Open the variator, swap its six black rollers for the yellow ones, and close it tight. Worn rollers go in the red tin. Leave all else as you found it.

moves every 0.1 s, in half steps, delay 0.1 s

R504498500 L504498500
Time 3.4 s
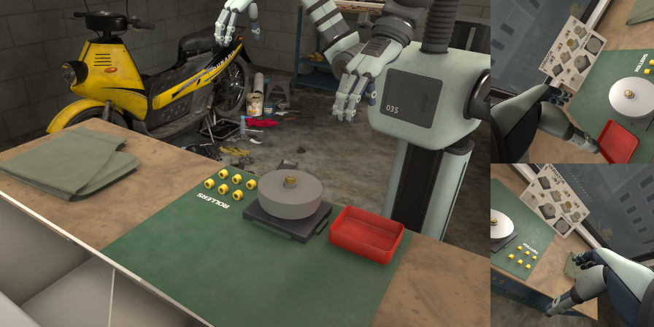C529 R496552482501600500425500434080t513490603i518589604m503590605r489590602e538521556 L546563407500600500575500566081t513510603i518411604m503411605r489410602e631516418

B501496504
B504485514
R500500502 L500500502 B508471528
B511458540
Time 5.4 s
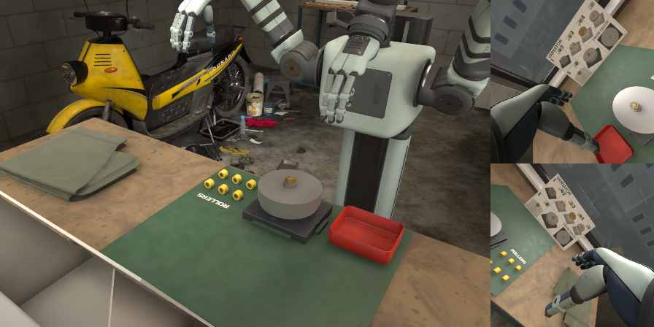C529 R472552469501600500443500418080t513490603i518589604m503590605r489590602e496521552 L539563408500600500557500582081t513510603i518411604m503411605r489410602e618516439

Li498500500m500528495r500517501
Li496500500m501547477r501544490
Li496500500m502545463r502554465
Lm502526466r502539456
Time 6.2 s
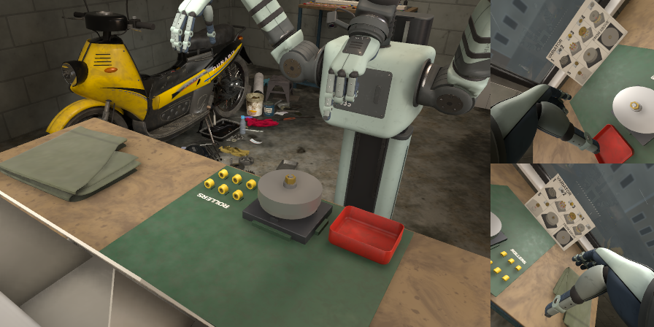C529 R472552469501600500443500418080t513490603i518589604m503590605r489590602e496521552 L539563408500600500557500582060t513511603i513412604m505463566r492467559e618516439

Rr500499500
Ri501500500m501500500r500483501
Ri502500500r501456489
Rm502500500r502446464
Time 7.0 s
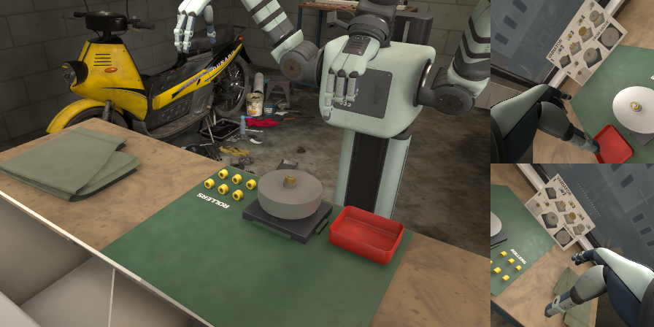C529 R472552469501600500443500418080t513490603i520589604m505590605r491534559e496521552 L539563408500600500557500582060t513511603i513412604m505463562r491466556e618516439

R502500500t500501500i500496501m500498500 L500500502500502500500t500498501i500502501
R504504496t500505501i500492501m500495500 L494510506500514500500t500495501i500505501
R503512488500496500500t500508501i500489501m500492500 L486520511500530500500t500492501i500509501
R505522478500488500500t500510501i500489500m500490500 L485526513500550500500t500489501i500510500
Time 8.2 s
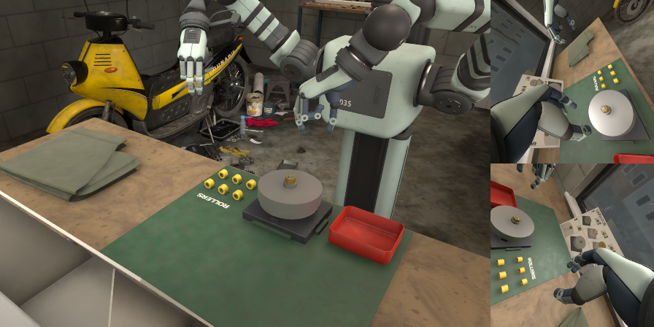C529 R474572449500600500497500400038t513515604i520565605m505566605r491534555e485529542 L529575414501600499599499484024t513488605i513439606m505463562r491466556e623528425

R507554446500448500500t500496500i500502500m500501500 L485524513500578500500t501481495i502523493m500500498r500500498
R506554448500448500500 L484526511500578500500t499499500i499500500m501500500r500500499
R506552450498452500500 L484528511500576500500t500498500i500498500m500500501
R506544456498462500500 L487528513500576500500t499505502i498487503m500500501r500500501
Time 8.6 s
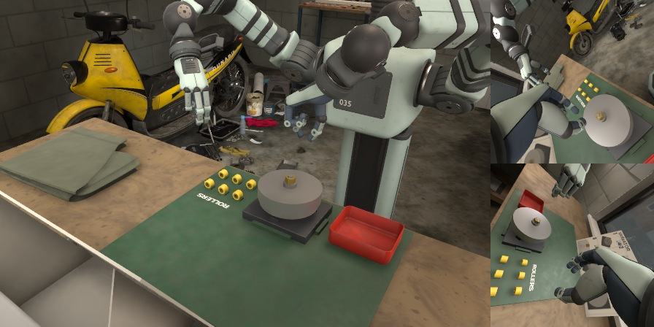C529 R474584438500600501534501406040t513513604i520566605m505566605r491534555e482533530 L525581416500600500574500433008t513477603i513450603m505463562r491466555e612531423

R506536466500472500500 L489528513500578500500i500494501
R505524476500484500500 L492530510500578500500
R503516486 L494532508500576500500
R504506494 L498534506500576500500
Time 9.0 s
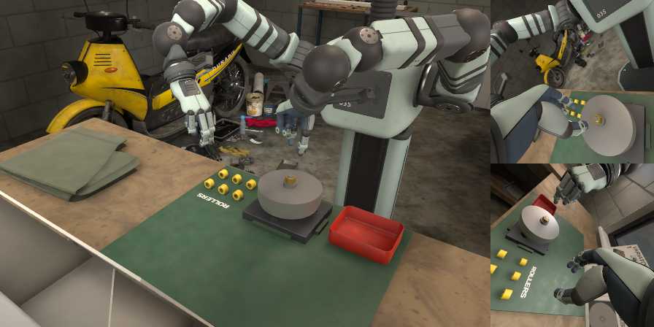C529 R475591431500600500550500414041t513512604i520566605m505567605r491534555e482537519 L522587418500600500527500404016t512481605i513441605m505463562r491466555e595537426

L502536504500572500500
L504538504500548500500
L504536502500522500500
L506524502500508500500
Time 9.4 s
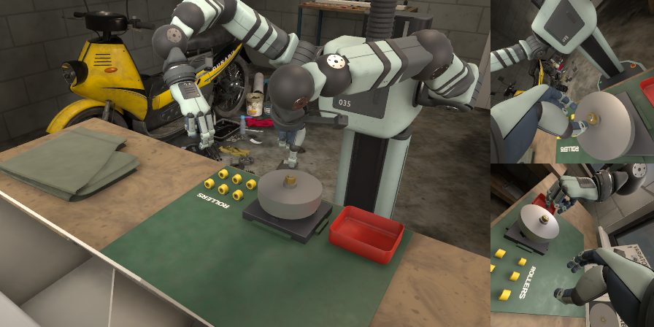C529 R475592430500600500550500413041t513512604i520566605m505567605r491534555e482537518 L522595419500600500485500401016t512481605i513441605m505463562r491466556e582546429

hold
hold
R502500502
hold
hold
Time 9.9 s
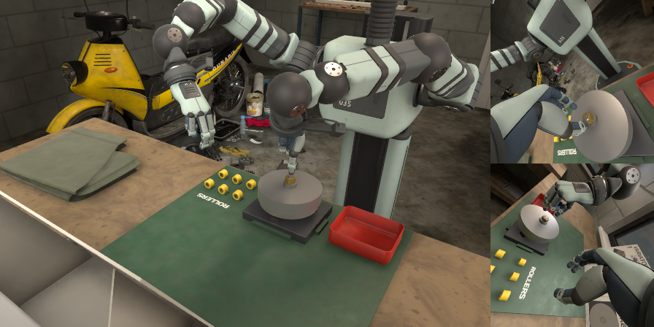C529 R475592430500600500550500413041t513512604i520566605m505567605r491534555e482537518 L522597419500600500483500402016t512481605i513441605m505463562r491466556e581548429

L506498502
R506498502
L506498502
hold
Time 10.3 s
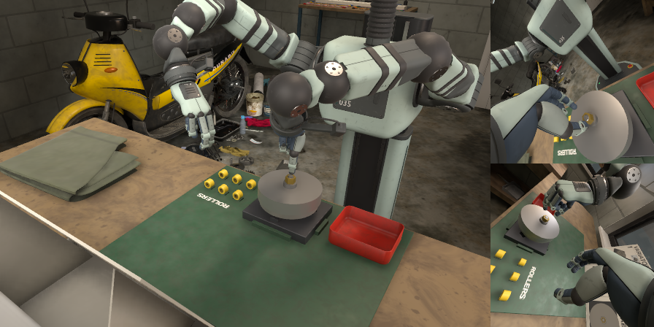C529 R475592430500600500550500413041t513512604i520566605m505567605r491534555e482538518 L522597419500600500483500402016t512481605i513441605m505463562r491466556e581547429

hold
L500516504498490500500
L498532506498482500500
L500538504500486500500
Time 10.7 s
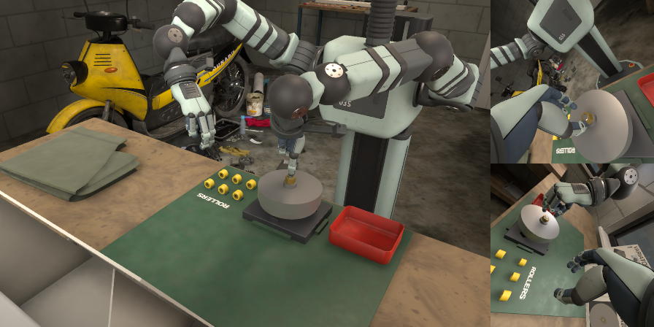C529 R475592430500600500550500413041t513512604i520566605m505567605r491534555e482537518 L522599419500600499487499401016t512481605i513441605m505463562r491466556e582547429

L502530502t500496500i499501500
R502498500 L502518502t500493500i499504500
Lt500493500
L504500502t500495500i500505500
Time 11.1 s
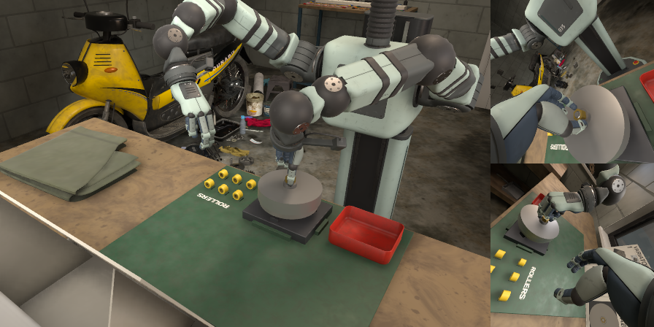C529 R475592430500600500550500413041t513512604i520566605m505567605r491534555e482537518 L521605419500600500491500400011t512477605i512443605m505463562r491466556e583548428

Lt500499500
R504498502 Lt501495498i501504499r500500499
L504498502500490500500t501490497i501508498m500500498r500500498
L502500502500450500500t502485495i502512496m500500497
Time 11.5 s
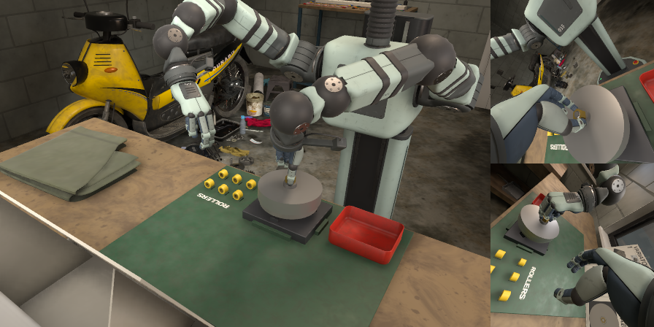C529 R475592430500600500550500413041t513512604i520566605m505567605r491534555e482537518 L521605419500600500492500400008t512475605i513446605m505463562r491466555e583548428

L504500502500406502500r500500498
L504498502500382502500t502485495i502511496m500500497r500500498e606472451
L504498502502386500500t501489497i501508497
L504496502500428500500t501496499i500503499m500500501r500500501
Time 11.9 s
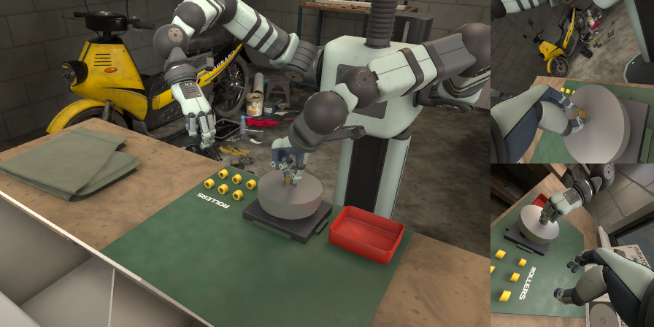C529 R476591430500600500550500413041t513512604i520566605m505567605r491534555e482537518 L521605419500600500556500417006t511474604i513448605m505463559r491466553e598542421

L502496504500472500500t502501500i499500500
L500498504t502502500i500501500
L502498502i501500500
L512500493t501501500i500499500
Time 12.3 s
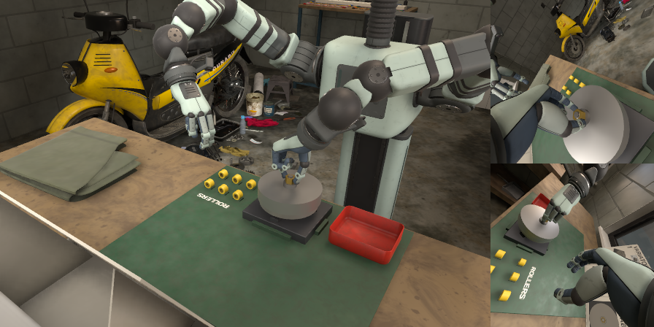C529 R475592430500600500550500413041t513512604i520566605m505567605r491534555e482538518 L521605419500600500572500431009t511476604i513446605m505463560r491466554e606541418

L517500485t501502500i500497500
L511500477t501505500i500495500m500500501
L501500472t500505500i500497499r500500501
L503502472m500500502
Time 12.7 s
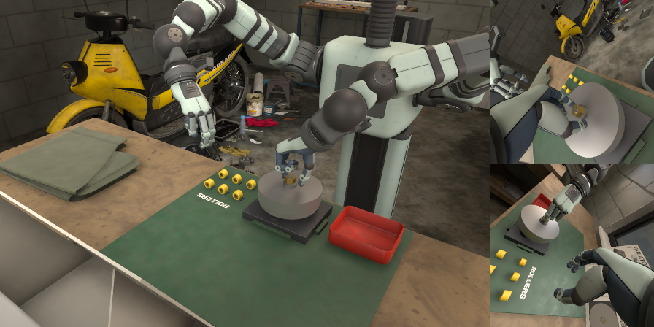C529 R475591430500600500550500413041t513512604i520566605m505567605r491534555e482538518 L523605416500600500572500431017t513479604i513436606m505463561r491466554e607542418

L509502478i500503499r500500501
L520500489i500505500r500500501
L526498501i500506500
L529498513i501507500
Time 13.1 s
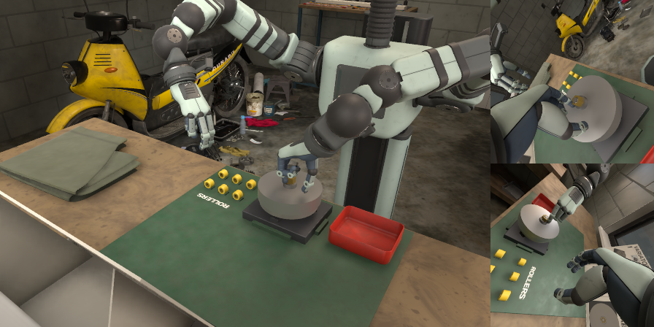C529 R475592430500600500550500413041t513512604i520566605m505567605r491534555e482538518 L524605412500600500572500431020t512482604i511434605m505463562r491466555e607542417

L529500525i502509499
L526500533i502511499
L524500541i503512499
L518500543i503514499
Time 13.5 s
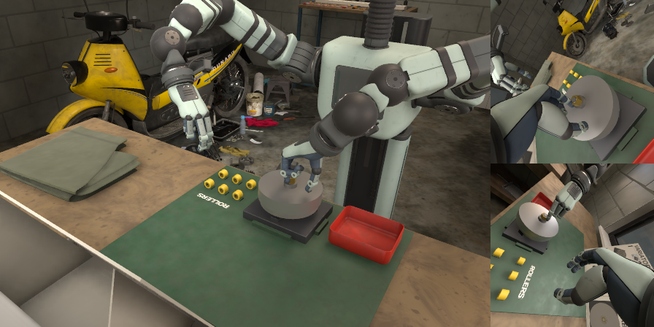C529 R474592429501600501550500413041t513512604i520566605m505567605r491534555e482537519 L525605413499600499575500434021t512482604i511432605m505463562r491466555e611541417

L510500540i504516499
L494498506i503519498
L479502485i502511498
L477506475i499497500
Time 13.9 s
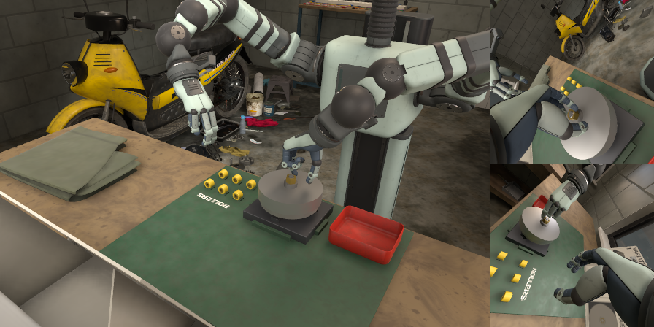C529 R476591431500600500550500413041t513512604i520566605m505567605r491534555e482537519 L526604419500600500572500431014t512482604i514447604m505463562r491466555e610540417

L480502467i498493501
L488502463i497490502
L490504460i495491501
L503506470
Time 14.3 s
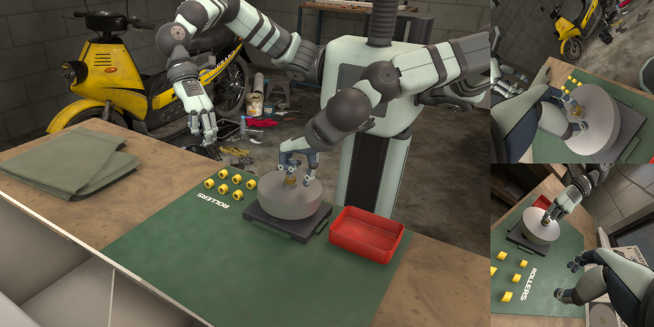C529 R476591431500600500550500413041t513512604i520566605m505567605r491534555e483538518 L524604416500600500571500430022t512482604i516432606m505463562r491466555e606542418

L522502491i497508499
L533492514i498507500
L533492528i500507500
L526494537i500511499
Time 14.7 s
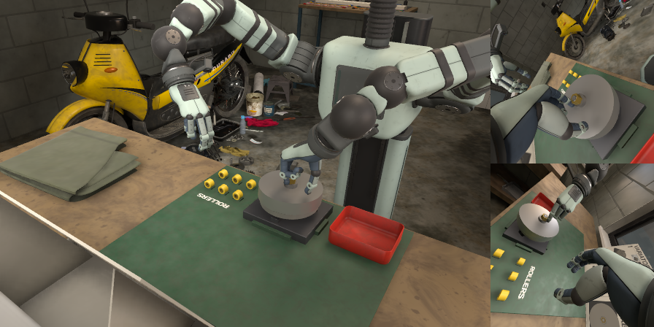C529 R475592429500600500550500413041t513512604i520566605m505567605r491534555e482537518 L525605412499600499573500432022t512482604i510431606m505463562r491466555e609541417

L522496545i501514499
L516496547504508498500i502514498
L510498546i502514498
L502500536i502513498
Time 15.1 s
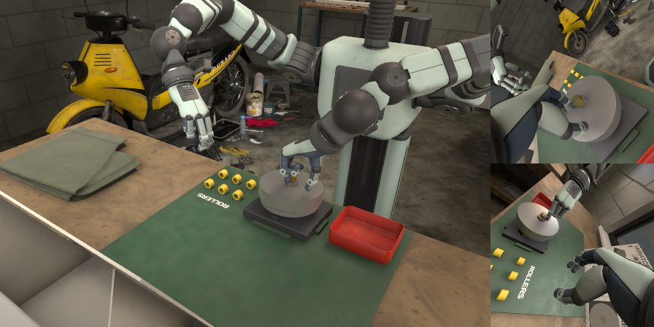C529 R475592429500600500550500413041t513512604i520566605m505567605r491534555e482537519 L525604414498600498576500435019t512482604i511436606m505463562r491466555e612539417

L495502524i502511498
L494502510i502509498
L498498502
L505498488
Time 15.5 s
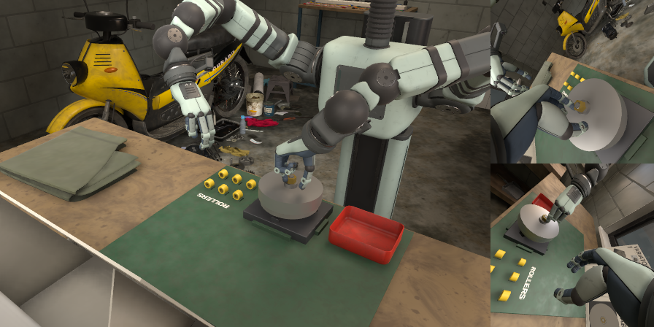C529 R475591430500600500550500413041t513512604i520566605m505567605r491534555e482537519 L522605415499600499574500432016t512482604i512442605m505463562r491466555e608541418

L511500483i501506498
L519502487i501505498
L526500499i501503499
L527498515i501500500
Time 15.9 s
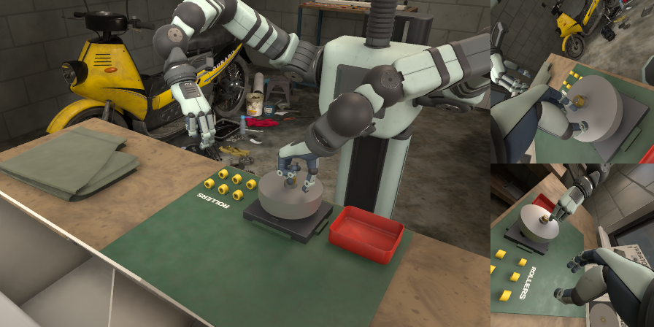C529 R475592430500600500550500413041t513512604i520566605m505567605r491534555e482537518 L524605412500600500573500431014t512482604i513446603m505463562r491466555e607541418

L523498523i501497501
L515500527i500495502e512502495
L505500526i500493502e506504496
L495500518i499493502
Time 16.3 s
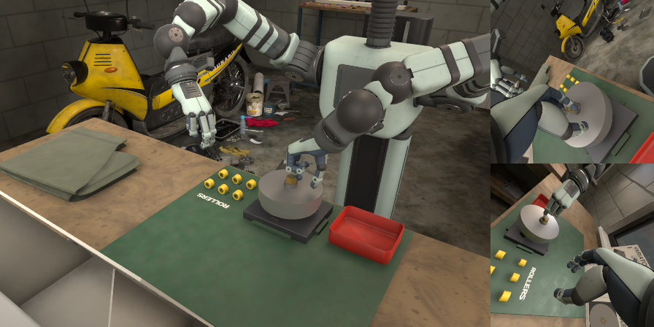C529 R476591430500600500550500413041t513512604i520566605m505567605r491534555e482537518 L528604416500600500572500431015t512482604i514446604m505463562r491466555e612540417

L486500511i499492501
L478500501i498491501
L476498495
L474496499i498496501
